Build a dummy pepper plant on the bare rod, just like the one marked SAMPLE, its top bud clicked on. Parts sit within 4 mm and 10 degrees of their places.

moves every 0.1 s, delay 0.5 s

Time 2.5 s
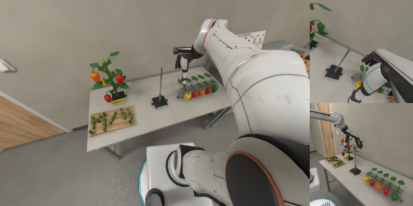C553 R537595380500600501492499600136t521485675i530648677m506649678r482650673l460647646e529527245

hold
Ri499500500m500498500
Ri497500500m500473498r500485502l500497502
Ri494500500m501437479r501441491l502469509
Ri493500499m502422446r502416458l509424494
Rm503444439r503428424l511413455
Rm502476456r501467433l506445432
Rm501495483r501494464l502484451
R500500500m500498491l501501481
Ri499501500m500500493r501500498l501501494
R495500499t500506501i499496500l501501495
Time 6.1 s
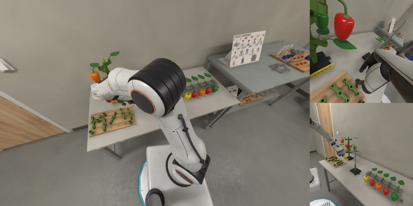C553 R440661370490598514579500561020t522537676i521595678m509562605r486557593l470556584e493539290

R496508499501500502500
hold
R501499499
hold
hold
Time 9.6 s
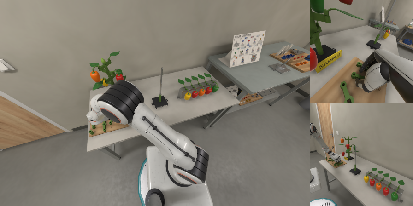C553 R427688366485594530587498549012t522543676i522590678m509562605r486557594l469556584e473555293

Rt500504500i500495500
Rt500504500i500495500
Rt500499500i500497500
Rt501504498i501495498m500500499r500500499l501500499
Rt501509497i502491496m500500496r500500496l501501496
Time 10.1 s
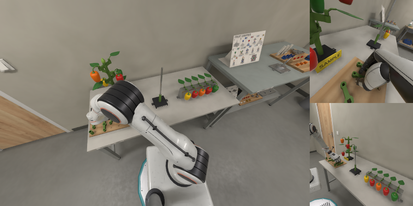C553 R427688366485594530587498549004t521547676i522583678m509562605r486557594l469556584e473555293

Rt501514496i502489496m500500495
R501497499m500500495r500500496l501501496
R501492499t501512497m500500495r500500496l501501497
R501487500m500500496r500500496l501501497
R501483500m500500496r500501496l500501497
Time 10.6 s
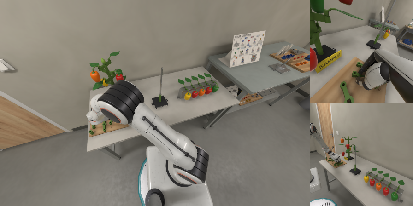C553 R427688366485594530587498549000t521549676i523579678m509562605r486557593l470556584e473555293

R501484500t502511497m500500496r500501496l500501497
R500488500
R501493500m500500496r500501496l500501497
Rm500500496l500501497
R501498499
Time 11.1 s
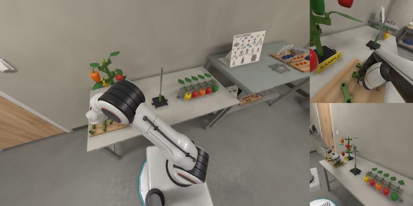C553 R427684366485594530587498549000t521551676i523579678m509562597r486557587l470557578e476552292

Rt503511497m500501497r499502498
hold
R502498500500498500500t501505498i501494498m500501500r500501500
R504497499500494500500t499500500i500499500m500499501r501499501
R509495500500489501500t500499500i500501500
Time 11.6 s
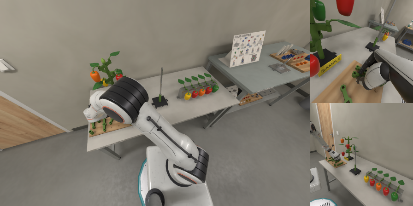C553 R428680366485594530587498549000t521551676i523579678m509562591r486558581l469559573e477551291

R515493501500482501500t500499500i500502500m500499501
R519490502500479501500t500498500i500502500
R522489500500479500500t500498500i500503500
R519490499501483500500t500491500i498510500m500498504r499499503l500498504
R512493498501489500500t500487500i498515500m500497506r499501506l500498505
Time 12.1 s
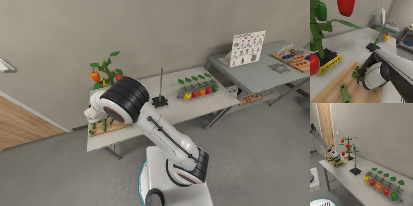C553 R428679366483594529584498554001t520549676i523580678m509563590r487559581l469559573e480548290

R505497498500494500500t501489500m500500509r499499508l501496506
R502499499t501495500m500501506r500499504l501498506
Rm500501504r500500503l501499506
Rm499500503r500500503
Rm499500503
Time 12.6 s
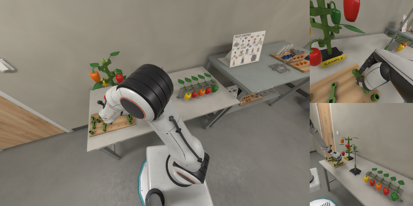C553 R437675366473594522560498580010t521543676i522587678m509561593r486558583l469558575e494538287

Rm500500503r500500503l500500502
Rm500501503r500500503
Rr500499502
Rm500501502
R501500500500501500500
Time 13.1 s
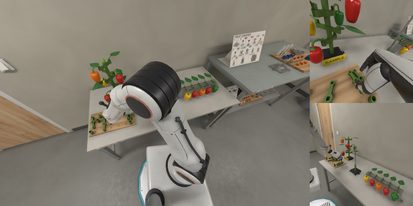C553 R437675365473594521558498582022t521536676i521598678m509561601r486558591l470556583e495537286

R502501499500503500500
R503504498500507500500
R504506499500510500500
R504508500500513500500
R504508500501515500500
R505510500500516499500
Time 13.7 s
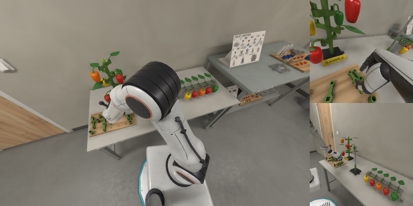C553 R438675365473594522560498580023t521536676i521598678m509561605r486557594l469555585e494538287

R505510500500516499500
R505510500500515500500
R504508499500513500500
R504508499500511500500
R503509500500508500500
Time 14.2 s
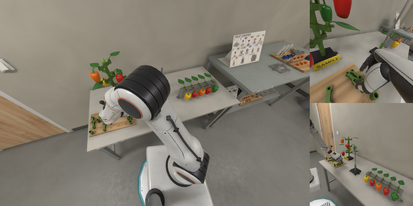C553 R440679365479594527575498566023t521536676i521598678m509561605r486557594l469555585e487542289

R502510500500505500500
R502514501
R502515501t500502501i500493500
R503515502
Ri500493499
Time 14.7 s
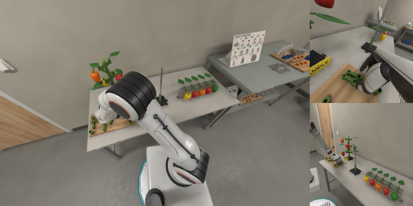C553 R442684366486594532589498545023t521536676i521598678m509561605r486557594l469555585e481548292

Rt499500501i501493499
Rt499501501i501494500
Ri500496500
Ri500496500
Rt499502501i500495500
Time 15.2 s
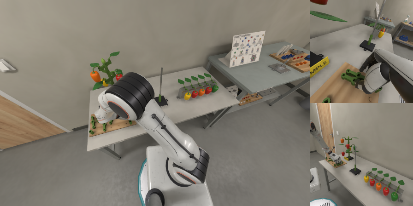C553 R441685366484593532590501543016t523539676i522592679m509561605r486557594l469555585e481548293

Rt499503501
Ri501495500
Rt499505500i500500499
Rt499506500i500500499
hold
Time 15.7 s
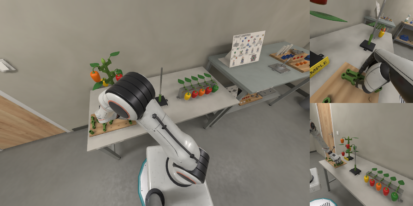C553 R441684365484593532590501543012t523540676i522585678m509562605r486557594l469555585e481548293

Rt499506500
Rt499507500
Ri500499500
Rt499508500
Rt499509499i500499500
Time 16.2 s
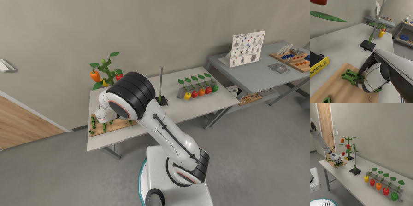C553 R441684365483593531590502543011t523541677i522584678m509562605r486557594l469555585e481548293

Rt499509499
Rt499510499
hold
Rt499511499
Rt499512498
Rt499513498
Rt499513498
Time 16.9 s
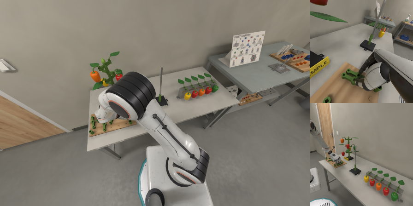C553 R441684365483593531590502543010t523543678i522585679m509562605r486557594l469555585e481548293

Rt499513498
Rt499514498
Rt499515497
Rt499513497i501497499
Rt499515496i501493498m500500499r500500499l501500499
Rt500519495i502488497m500500496r500501496l501500496
Rt500524493i502484495m500499495r500500496
Rt500524493m500500495r500500496l501501496
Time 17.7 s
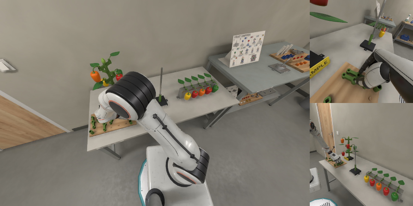C553 R440684365483593531590502543008t522545679i522586679m509562605r486557594l469555585e481547293

Rm500500495r500500496l501501496
Rm500500495r500500496
Rm500500496r500501496l500501497
Rm500500496r499501496l500501497
Rm500500496r499501496l500501497
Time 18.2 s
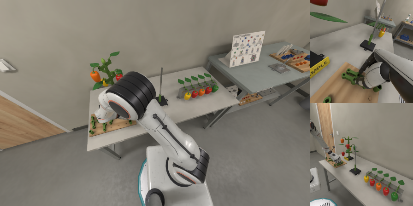C553 R441684365483593531590502543008t523544679i522585679m509561601r486557589l470556581e481547293

Rm500500496r499501496l500501497
Rm500500496l500501497
Rm500501497r500502498
Rm500501497l500501498
Rm500502498r500502499l500501499
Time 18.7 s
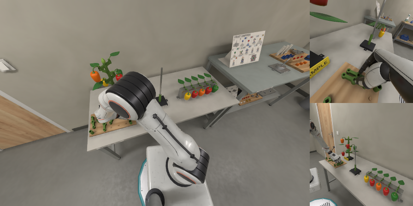C553 R441684365483593531590502543008t523544679i522585679m510562593r486558583l470558575e481547293

Rr499502499
hold
hold
hold
Rr501501500
hold
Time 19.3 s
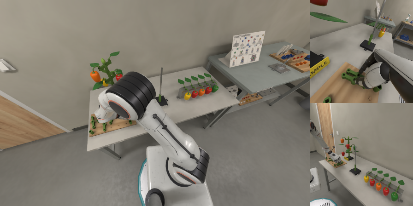C553 R441684365483593532590502543009t523544679i522585679m510564589r486562580l469560572e481547293

hold
R505514504
R505509504
R505503504
R505496503
R503491502
R501489500t500505498i500498499m500500499r499501498l500500499
R501493500t500499500i500503501r499500499
R501497500t500498501i500503502m499497517r500495515l501496513
Rt500499501
Ri500500501
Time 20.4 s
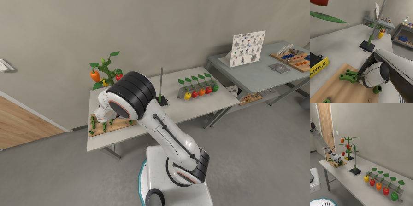C553 R442682366486594531591499542000t522560675i523576676m510564589r486562580l469560572e482547292

Rt500501500i500497500r500500503
Ri500496500
Rt500501500i500496500l501500500
R500500499t500499500i500499500r499500500
Rt501505499i501494498m500500498r500501498l501500499
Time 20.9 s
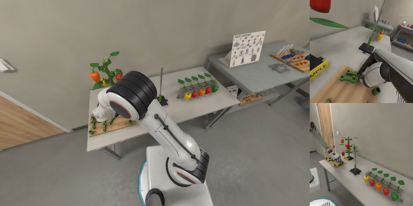C553 R442680366488594532591498542000t521558676i523580678m509561604r486557593l469556584e483547292

Rt501510497i502490496m500500495r500500496l500500496
Rt501513496i502488496r500500496l501500496
Rt500505499i500495499m500500495r500500496l501501496
R501500500t500502499i500498499m500500495r500500496l501501496
R501504500i500498499r500500496
